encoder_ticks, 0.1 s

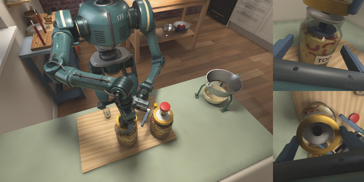R joints 85 12 -79 61 81 -97 -47, 568 -66 1001, -1 -1 -100, -100 -9 1, 93. L joints 18 16 -40 98 -148 21 -8, 533 -32 918, 71 -68 -17, -69 -72 0, 110. Torso joints 424. Base. Camera 892 -128 1567, -62 22 -76, 35 94 -1
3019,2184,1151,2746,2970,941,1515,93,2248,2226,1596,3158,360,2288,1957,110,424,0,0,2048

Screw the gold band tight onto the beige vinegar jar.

3017,2183,1152,2743,2971,943,1505,85,2248,2226,1596,3158,360,2287,1957,110,424,0,0,2048
